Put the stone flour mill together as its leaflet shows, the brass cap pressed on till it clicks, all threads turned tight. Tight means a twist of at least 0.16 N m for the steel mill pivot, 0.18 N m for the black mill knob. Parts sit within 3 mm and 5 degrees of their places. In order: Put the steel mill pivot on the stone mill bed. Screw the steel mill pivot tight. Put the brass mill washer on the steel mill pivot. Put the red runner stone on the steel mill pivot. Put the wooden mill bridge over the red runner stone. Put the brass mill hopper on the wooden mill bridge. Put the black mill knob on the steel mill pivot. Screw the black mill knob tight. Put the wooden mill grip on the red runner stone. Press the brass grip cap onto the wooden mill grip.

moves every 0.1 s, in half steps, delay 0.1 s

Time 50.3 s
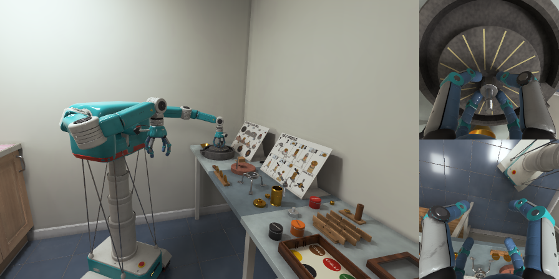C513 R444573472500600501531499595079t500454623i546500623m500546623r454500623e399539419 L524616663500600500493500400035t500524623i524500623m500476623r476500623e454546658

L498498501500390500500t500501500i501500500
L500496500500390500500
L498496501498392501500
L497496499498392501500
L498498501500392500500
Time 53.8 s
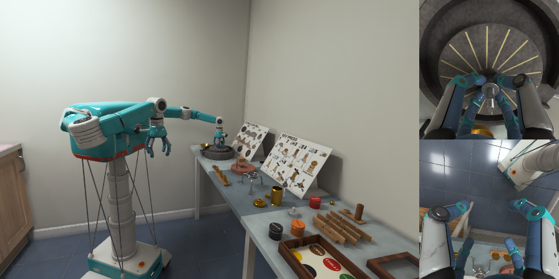C513 R444573472500600501531499595079t500454623i546500623m500546623r454500623e399539419 L524616664500600500478500403018t500518623i516500622m500487621r485500622e453547658

L497494495500542500500
L498494497
hold
hold
L499494498500504500500t500491495i486500493m500513493r514500493
Lt500501500i499500500m500501500r501500500
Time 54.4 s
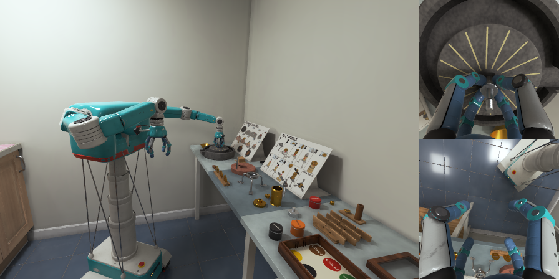C513 R444573472500600501531499595079t500454623i546500623m500546623r454500623e399539419 L524616663500600500454500411017t500516622i515500622m500486622r485500622e453547658

L499494498500504500500t500502500i501500500m500499500r499500500
L499496498500504500500t500503500i503500500m500498500r498500500
L499496498500504500500t500503499i503500499m500497499r497500499
L497492499500504500500t500505500i506500500m500494500r495500500
L497474499m500493500r494500500
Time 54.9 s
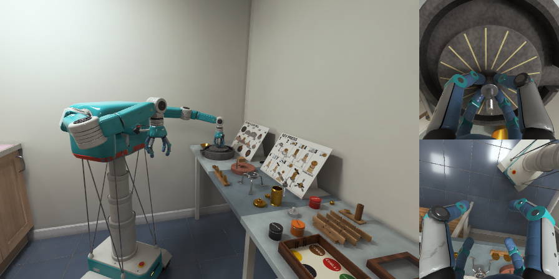C513 R444573472500600501531499595079t500454623i546500623m500546623r454500623e399539419 L524616663500600500452500412024t500520622i518500622m500482622r481500623e454547658

L497454502t500503501i505500501
L498438504
L498434501e493462507
L498444501t500501500m500500501
L498462501500500500500
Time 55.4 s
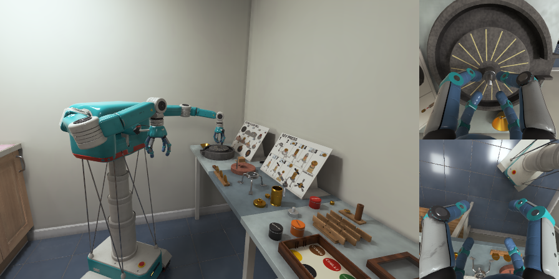C513 R444573472500600501531499595079t500454623i546500623m500546623r454500623e399539419 L524604663500600500451500413035t500524623i524500623m500475623r475500623e453541660

L498480501
hold
hold
hold
L497472499500482500500r501500500
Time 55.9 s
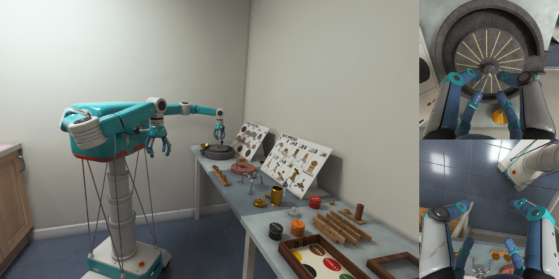C513 R444573472500600501531499595079t500454623i546500623m500546623r454500623e399539419 L524599663500600500451500413036t500525623i524500623m500475623r475500623e452538660

L498444501500460500500
L498420501500442500500
L497408499500432500500
L498406501500430500500
L498416501500436500500
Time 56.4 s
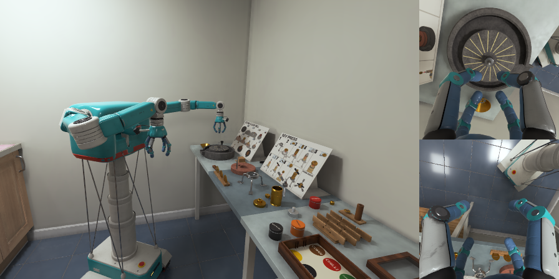C513 R444573472500600501531499595079t500454623i546500623m500546623r454500623e399539419 L524582663500600500495500400036t500525623i524500623m500475623r476500623e452532660

L497438499500452500500
L498458501500470500500
L498478501500484500500
hold
L498496501
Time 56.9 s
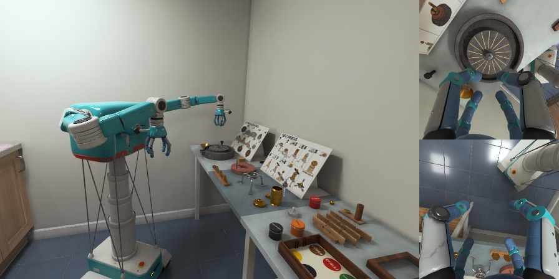C513 R444573472500600501531499595079t500454623i546500623m500546623r454500623e399539419 L524570663500600500528500404036t500525623i524500623m500475623r476500623e452526658

L498496501
hold
B504500496
B511500489
B519500479
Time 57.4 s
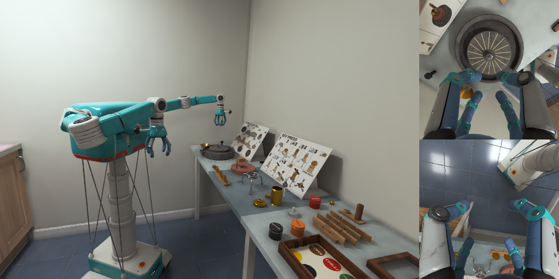C513 R445572472501600501531499595079t500454623i546500623m500546623r454500623e399539418 L525569662501600500527500404036t500525623i524500623m500475623r476500623e453526658

L502500496 B527499470
L502498496 B534498462
R501498497 L502498496 B541496457
L503498498 B548495454
B554494452
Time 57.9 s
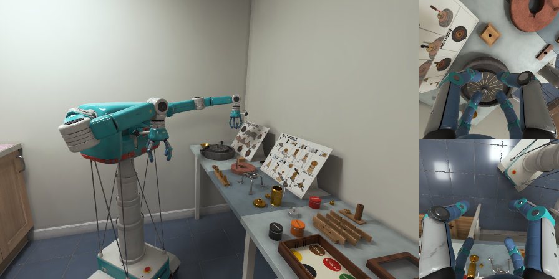C513 R450572454501600500545499589079t500454623i546500623m500546623r454500623e398539410 L558570630501600500513500401036t500525623i524500623m500475623r476500623e482526640

B559493451
B563491449
B567490450
R499500498 B569489450
B571487449
